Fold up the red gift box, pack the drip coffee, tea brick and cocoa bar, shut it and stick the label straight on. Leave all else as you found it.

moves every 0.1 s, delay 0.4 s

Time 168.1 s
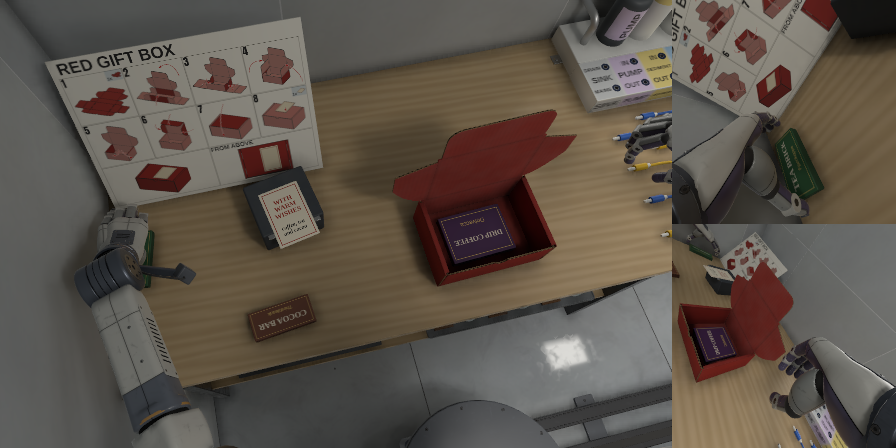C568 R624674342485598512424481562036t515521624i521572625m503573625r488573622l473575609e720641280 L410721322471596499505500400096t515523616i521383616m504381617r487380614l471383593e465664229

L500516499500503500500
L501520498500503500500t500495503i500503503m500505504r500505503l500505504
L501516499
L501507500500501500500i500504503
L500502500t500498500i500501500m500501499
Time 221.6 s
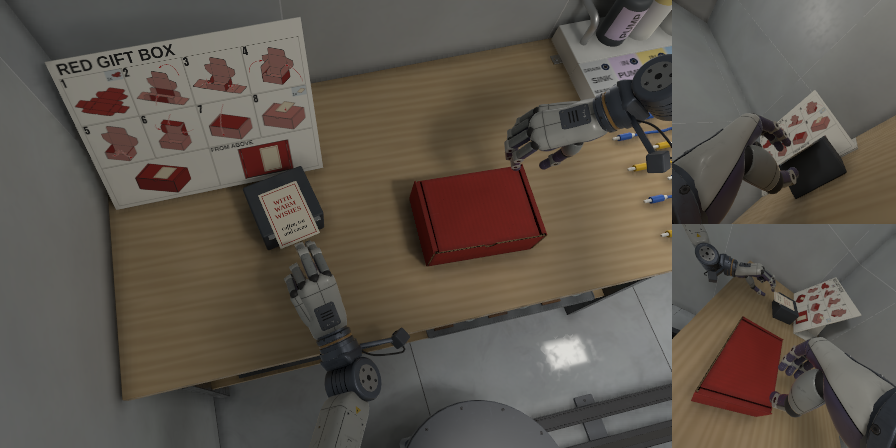C568 R585688351492600501400492501034t515522625i521571625m504571625r488572622l472574609e662588318 L490711317464542583517591461031t515476624i523431625m506430625r490460565l479461559e489676196

L490501522t500499501i500504500m500504500r500500501
L494500513t500495501i500503501m500505500
L497500507t500497501i500504501m500506500l501500500
Lt500495500i500505500m500505500
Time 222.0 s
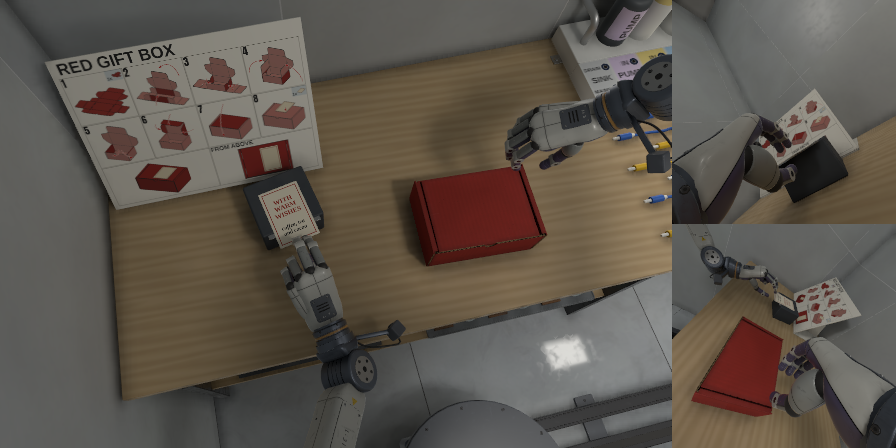C568 R585688351492600501400492501034t515522625i521571625m504571625r488572622l472574609e662588318 L487711323464542583517591462028t515474624i523432625m506431625r490460565l478461559e490677201

Lt500498499i500502499m500501499
Lt500492498i500505499m500503499r500500499l500500499
Lt500496500i500505500m500505500r500499500l500501500
Li500504501m500504501r500500501l500500501
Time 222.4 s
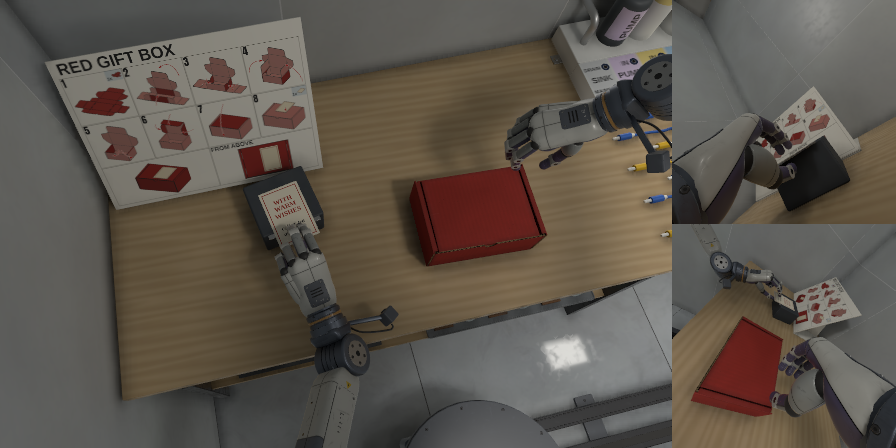C568 R585688351492600501400492501034t515522625i521571625m504571625r488572622l472574609e662588318 L486711326464542583517591461019t515471625i523436626m506438625r490460566l479461560e490678204

Lt500499501i500504500m500504500r500500501l500500501
Lt500497500i500506500m500505500
Lt500496500i500506500m500505500
Lt500495500i500506500m500505500
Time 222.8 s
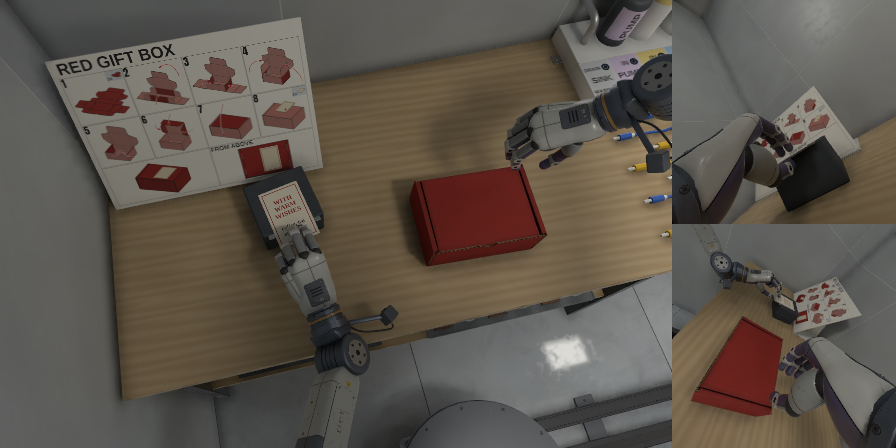C568 R585688351492600501400492501034t515522625i521571625m504571625r488572622l472574609e662588318 L486711326464542583517591461009t515465624i524442626m506442625r490460566l479461560e490678204

Lt500496500i500503499m500504500
Lt500496499i499503499m500502499r500500499l500500499
Lt501490496i498506497m500504497r500500497l501500498
Lt502484493i498509496m499507495l501500497
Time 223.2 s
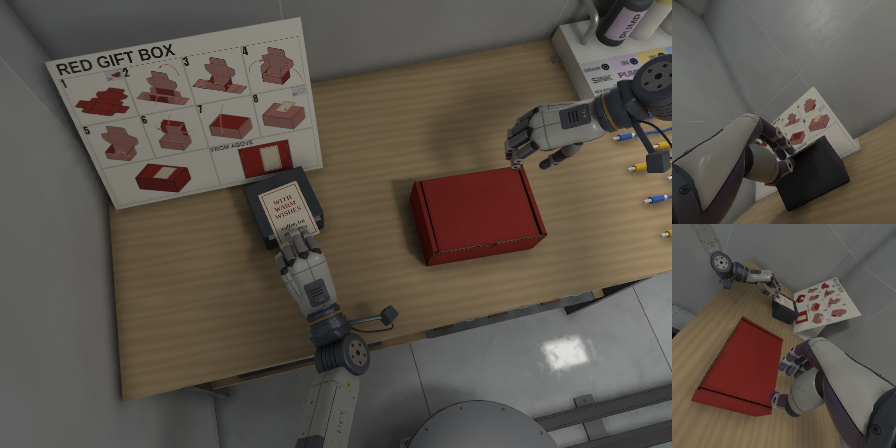C568 R585688351492600501400492501034t515522625i521571625m504571625r488572622l472574609e662588318 L486711326464542583517591461002t515463624i524446626m506446626r490460566l478461560e490678204

Lt502484493i498510496m499508495r500500497
Lm499509496r500500497l501500497
Lr500500497
Lt501486495r500500497l501499498
